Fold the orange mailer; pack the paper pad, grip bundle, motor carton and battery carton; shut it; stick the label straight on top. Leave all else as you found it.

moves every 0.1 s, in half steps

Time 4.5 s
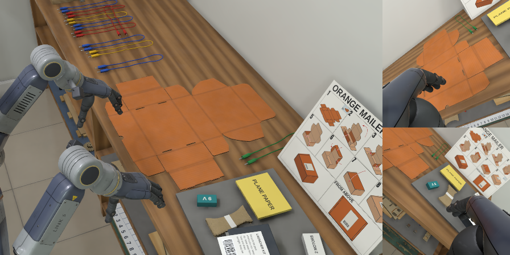C541 R476729449500600500583500555096t515488623i521606624m504606625r487607622l472604602e421732391 L448725525500600500417500445096t515512623i521394624m504394625r487393622l472396602e379728484

R497498499 L497498499
B502503496
B506512486
L498500504 B513524473
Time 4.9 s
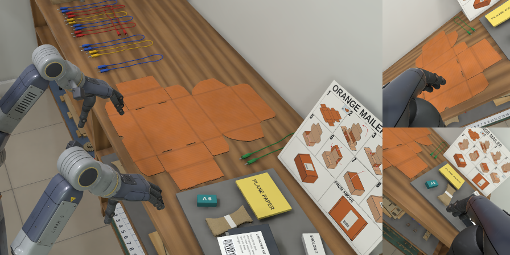C541 R475729448500600501585500553096t515488623i521606624m504606625r487607622l472604602e419732392 L450724524500600501415500447096t515512623i521394624m504394625r487393622l472396602e379728486

B519535461
R496498512 B525543452
B529549444
B531553440
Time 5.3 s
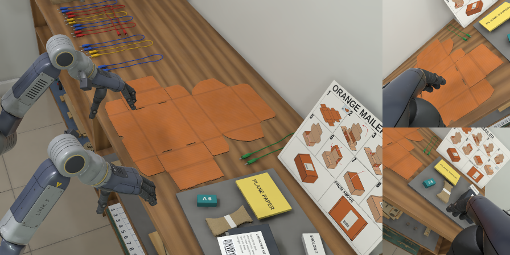C541 R471729453500600500592500539096t515488623i521606624m504606625r487607622l472604602e409732404 L457725533500600500408500461096t515512623i521394624m504394625r487393622l472396602e382728503

B531553439
B530551441
B527546446
B523539455
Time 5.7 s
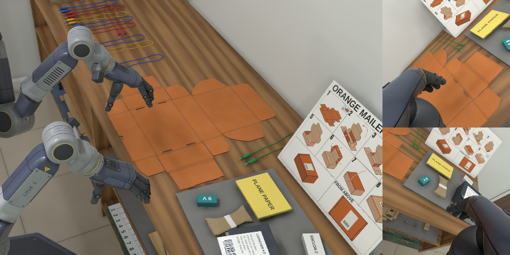C541 R467729458500600500597500523096t515488623i521606624m504606625r487607622l472604602e397732421 L468725539500600500403500477096t515512623i521394624m504394625r487393622l472396602e388728523

B517530465
B511520478
B504508491
hold
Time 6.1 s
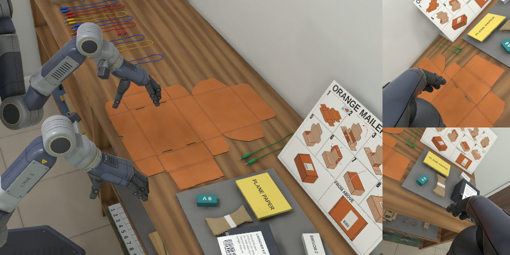C541 R467729460500600500598500517096t515488623i521606624m504606625r487607622l472604602e393732428 L472725541500600500402500483096t515512623i521394624m504394625r487393622l472396602e392728531

hold
hold
hold
hold
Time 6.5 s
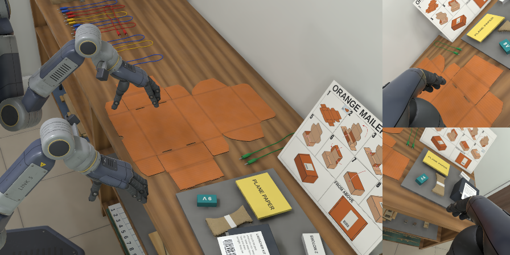C541 R466729459500600500598500517096t515488623i521606624m504606625r487607622l472604602e393732428 L471725540500600500402500482096t515512623i521394624m504394625r487393622l472396602e392728530

hold
hold
hold
hold
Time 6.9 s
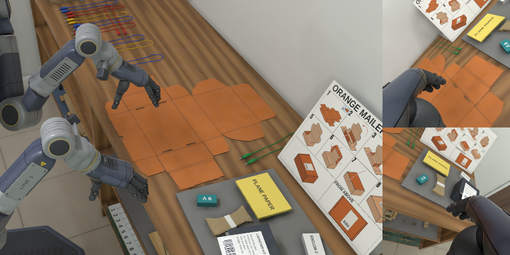C541 R466729459500600500598500517096t515488623i521606624m504606625r487607622l472604602e393732428 L471724540500600500402500482096t515512623i521394624m504394625r487393622l472396602e392728530

hold
R498508504e502510499 L498510504e500510500
R497526502e500526500 L498526504e500526500
R498540501e498540501 L498540501e500540500
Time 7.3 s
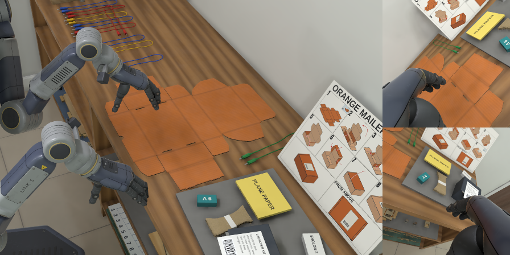C541 R466733459500600500598500517096t515488623i521606624m504606625r487607622l472604602e393735428 L471729540500600500402500482096t515512623i521394624m504394625r487393622l472396602e392730531

R498548501e496546505 L497548499e498546504
R498548501e495548508 L498548501e496546505
R497542502e498542504 L497542502e498542501
R498528501e508534490 L497530502e506534494
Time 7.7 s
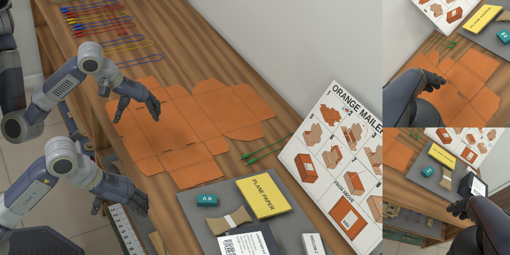C541 R466744459500600500598500517096t515488623i521606624m504606625r487607622l472604602e392745429 L471739540500600500402500482096t515512623i521394624m504394625r487393622l472396602e391740531

R498512501e511516488 Le507518493
R498500501
hold
hold
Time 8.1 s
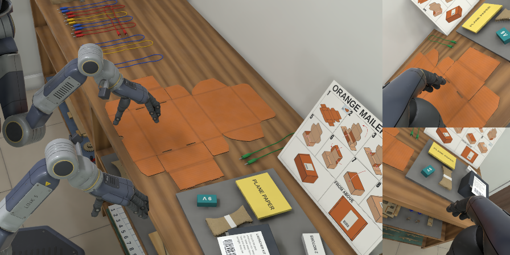C541 R466744459500600500598500517096t515488623i521606624m504606625r487607622l472604602e393747427 L471739540500600500402500482096t515512623i521394624m504394625r487393622l472396602e392743530

R497500502
hold
L499500503
L502496503
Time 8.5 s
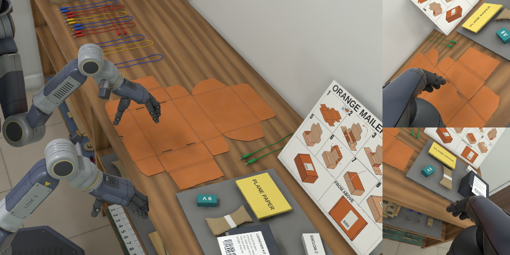C541 R466744459500600500598500517096t515488623i521606624m504606625r487607622l472604602e393747428 L472739540500600500402500482096t515512623i521394624m504394625r487393622l472396602e392743530

L509494506499500498500e512500507
L513490509500500496500e515502512
L516488514498500494500e519502514
L520486516498502494500e524502515
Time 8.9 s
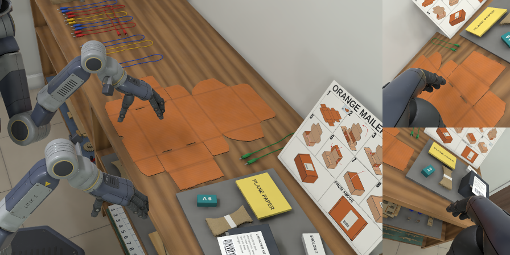C541 R466744459500600500598500517096t515488623i521606624m504606625r487607622l472604602e393747428 L475737542503600499402503483096t515512623i521394624m504394625r487393622l472396602e395743532

L525484520498502494500e530500521
L529480522497500492500e533500526
L531478525499500491500e534500530
L532478532501502490500e535502537
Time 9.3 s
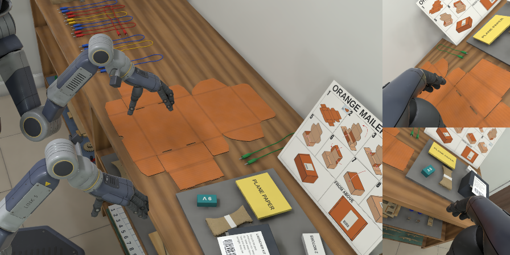C541 R466744459500600500598500517096t515488623i521606624m504606625r487607622l472604602e393747428 L482733547508600499402508483096t515512623i521394624m504394625r487393622l472396602e402743538

L533478536502502492500e536502541
L532480542502502492500e538500547
L532480546502502492500e536500553
L531484552503502493500e535500558
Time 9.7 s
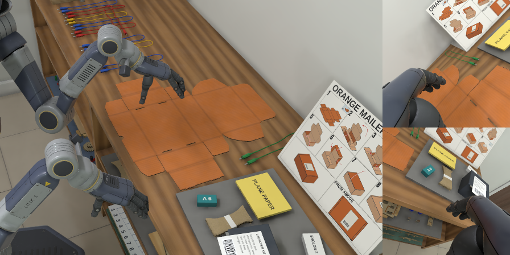C541 R466744459500600500598500517096t515488623i521606624m504606625r487607622l472604602e393747428 L490729556514599501402514485096t515512623i521394624m504394625r487393622l472396602e410743548

L529486555503502493500e531500563
L526490559504502495500e527500568
L522494564505502497500e523500573
L518498569504500500500e518500576
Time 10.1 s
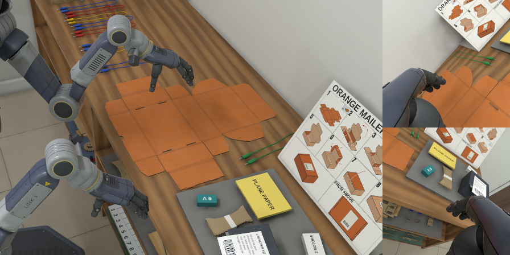C541 R466744459500600500598500517096t515488623i521606624m504606625r487607622l472604602e393747428 L497727569516599504402517487096t515512623i521394624m504394625r487393622l472396602e417743562

L513506572506500501500e511500581
L508510576505500504500e503500582
L502518580504500507500e495498581
L495522581504500507500e490500580
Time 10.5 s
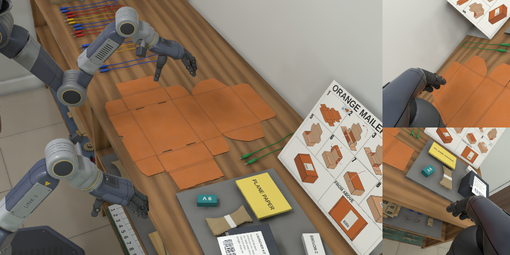C541 R466744459500600500598500517096t515488623i521606624m504606625r487607622l472604602e393747428 L498730586512599508402513488096t515512623i521394624m504394625r487393622l472396602e418742580

L488528581503498508500e483500580
L483532580502498511500e476498577
L478536581500498512500e471496573
L472540578497496514500e466496569
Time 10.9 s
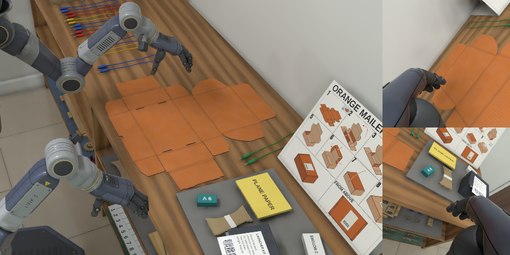C541 R466744459500600500598500517096t515488623i521606624m504606625r487607622l472604602e393747428 L495738604504599509401505486096t515512623i521394624m504394625r487393622l472396602e413742597

L466542577497494514500e463496564
L459542574497494514500e460496559
L456544569495494515500e458496553
L455542563494494516500e458496546
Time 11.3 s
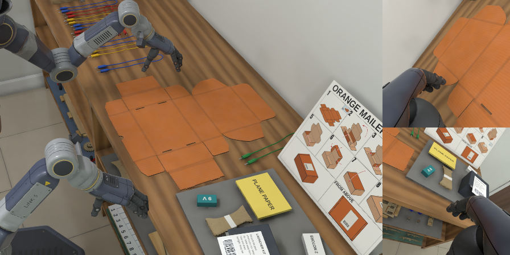C541 R466744459500600500598500517096t515488623i521606624m504606625r487607622l472604602e393747428 L486748619492599506402493482096t515512623i521394624m504394625r487393622l472396602e404742610

L451540557493494514500e458496541
L451538553493494512500e456496535
L454538546493494512500e457496530
L456534538493494512500e464496526
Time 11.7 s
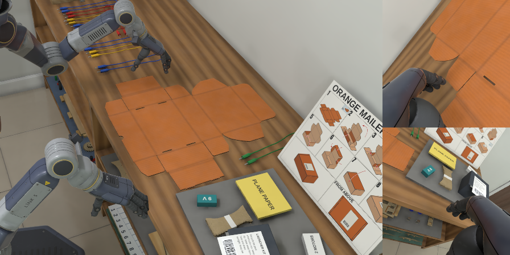C541 R466744459500600500598500517096t515488623i521606624m504606625r487607622l472604602e393747428 L475757630482598500404483478096t515512623i521394624m504394625r487393622l472396602e394741618

L457530533492494510500e466498522
L462524529494494509500e470498517
L467520523494494506500e475496513
L475516516496496505500e480498510
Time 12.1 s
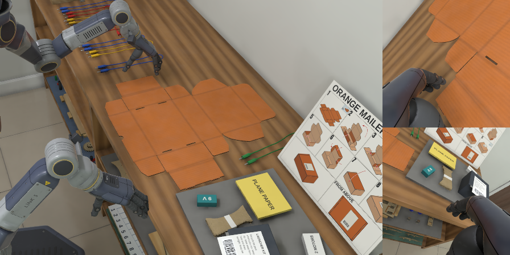C541 R466744460500600500598500517096t515488623i521606624m504606625r487607622l472604602e393747428 L467762636477597495406476475096t515512623i521394624m504394625r487393622l472396602e387741622

L480512510498498504500e485498507
L485506507498498504500
hold
hold
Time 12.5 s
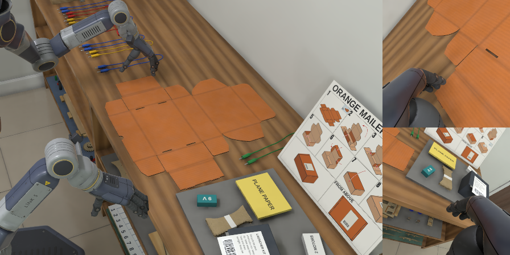C541 R466744460500600500598500517096t515488623i521606624m504606625r487607622l472604602e393747428 L465763637475596493407474474096t515512623i521394624m504394625r487393622l472396602e385741623

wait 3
L497498499
hold
hold
Lt513495501i501491496m500508500r500505500l500505503
Lt520486501i502493497m500517501r500514502l499512506
Lt519474502i503493497m499517501r498517503l496515507
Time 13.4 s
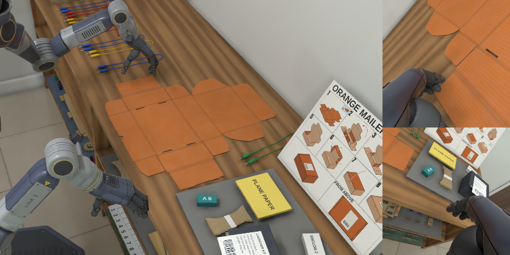C541 R466744460500600500598500517096t515488623i521606624m504606625r487607622l472604602e393747428 L465763637475596493407474474091t530503625i522390623m504405626r487402623l471403606e385741623

Lt512463501i502493497m498512502r496517502l496515506
Lt507460496m500517498r497517500l498516504
L497498499t505459489i501493496m501517497r500517499l499516503
Lt503461483i501493496m502516496r502517498l501515502
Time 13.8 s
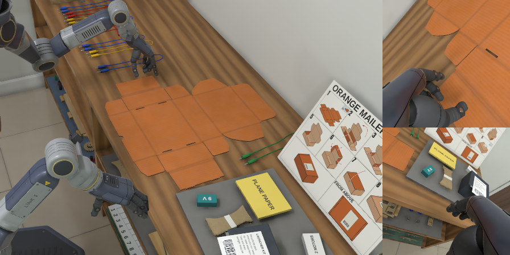C541 R466744460500600500598500517096t515488623i521606624m504606625r487607622l472604602e393747428 L465763637475596493407474474036t540456619i524384620m504425624r485424623l468423612e385741623

Lt500465478i501493496m501515495r502516497l503515500
Lt497470475m501515494r502516496l505514499
Lt496478477i500494496m500514494r502515495l505514498
Lt497488484i500494495m500514492r502515494l505513497
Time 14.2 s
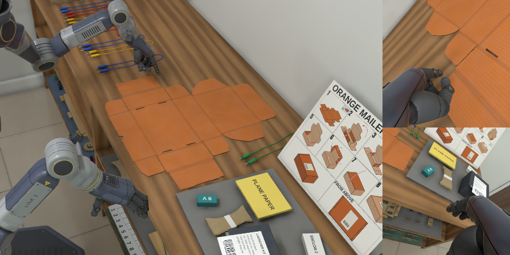C541 R466744460500600500598500517096t515488623i521606624m504606625r487607622l472604602e393747428 L465763637475596493407474474000t539419591i525377616m505443617r487444618l473441611e385741623

Lt500495491i500494495m500513491r502514493l505513496
R503500505 L499500498t508498493m500512491r502513492l505513495
R525504531501494494500 L499508498t511498493i501494495m501511490r502513491l504513494
R551510560505490490500 L498514501t510497492i501494495m500510489r501512490l505512494
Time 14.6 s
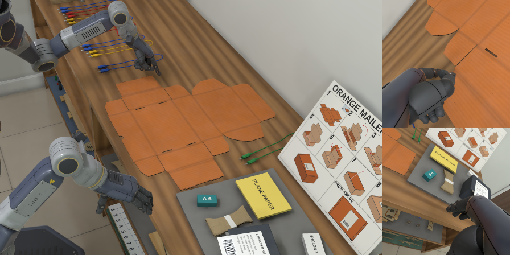C541 R470745464502600501598498520096t515488623i521606624m504606625r487607622l472604602e395747428 L465764637475596493407474474000t546416581i525374614m505458605r490461608l475456606e385741623

R562512574507488488500 L498518501t508496491i501494495m500509489r501511490l507511493
R563512576507488488500 L498518501t506495490i501494495m500508488r501510489l507509493
R562512574506488487500 L498514501t505496492i501494495m500507488r501509488
R562510574506488487500e547492510 L497510499t503497494i501494495m500506488r501508488l507499498
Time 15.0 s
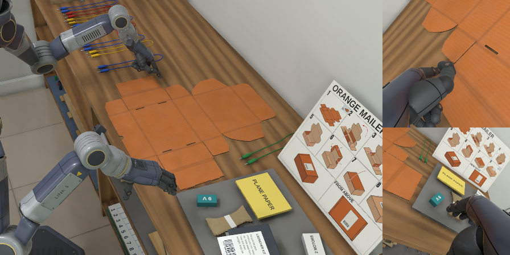C541 R485748481510599506595489529096t515488623i521606624m504606625r487607622l472604602e405747431 L465768637474596493407474474000t554410571i525371611m505469590r491473594l479468598e384742621

R562510574506488487500e549490509 L499510498t501500498i500494495m500504489r501505490l506499498
R564512573506488487500 L499510498t498502503i500494495m500502491r501503492l505500497
R564512573507486486500 L499510498t498502504i500494495m500500493r501501493l505501497
R564510573507488486500 L497510499t499502504i501494495m500499495r500500494l504500497
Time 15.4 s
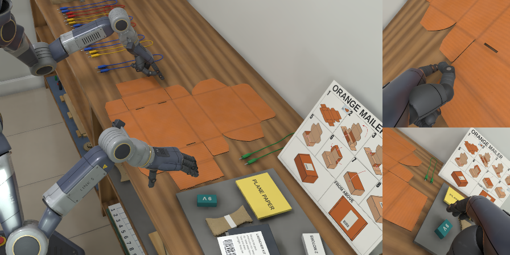C541 R500751497518598511590479538096t515488623i521606624m504606625r487607622l472604602e416745434 L465771637475596493407474474000t553411573i526365606m505471579r492477584l482469596e384743621

R564510573506488487500 L497512499t499502504i501495495m500498496r500500495l504500496
R565510575506488487500 L499512498t498502504i501495495m500498496r500499495l504500497
R564512573507488486500e550482525 L499510498i501495494m500498495r500499495l504501496
R564512573507488486500e549480528 L499510498t497501503i500495494m500498496r500499495l505501495
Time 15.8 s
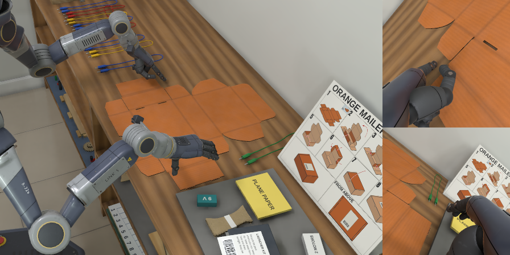C541 R515754514525595517584470545096t515488623i521606624m504606625r487607622l472604602e428741440 L465773637475596493407474474000t551414577i527359600m505468573r492475577l483470592e383744620

R564510573507488486500e549478535 L497508499t497501503i500495494m500497496r499499495
R564510573507488486500e548476541 L497506499t497501503m500497496r499498495l504501496
R564510573507488486500e549474542 L497506499t497501503m500497497r499498496l504500496
R564510573507488486500 L499506498t497501503i500499499m500497497r500498496l504500496
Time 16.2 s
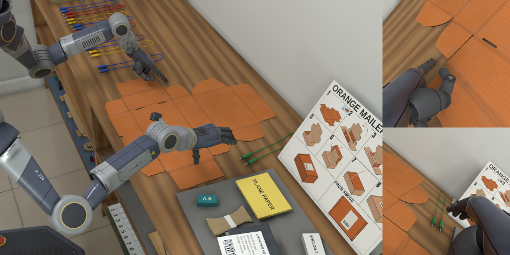C541 R529756531531592524576461551096t515488623i521606624m504606625r487607622l472604602e439736448 L465775637475596493407474474000t547415581i527354595m505465569r492473571l483471588e382745619

R565510572506488487500 L499504498t497501503m500497497r500498496l504500496
R564512570507488488500 L499504498t497501502m500497496r500498496l504500495
R559512566509488487500 L497504499t497501502m500497497r499498496l504500495
R555514560507490488500 L497504499t497501502r499497496l503500495
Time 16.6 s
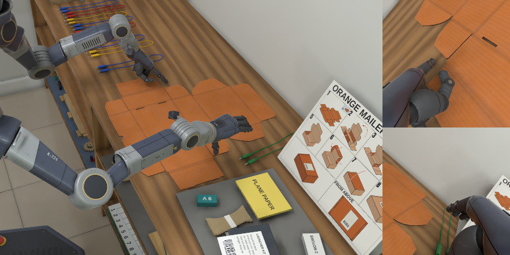C541 R543760547536588531568453556096t515488623i521606624m504606625r487607622l472604602e449727460 L465777637475596493407474474000t544416584i527354595m505461564r492470566l484471583e382745618

R534530535503496491500e513488561 L497504499t497501502r499497496l503500495
R513546509 L499506498t497501502r499497496l503500495
R500550496 L499504498t497500501r499497497l503500495
R498536494 L498504497i501498498r499497497l502500495
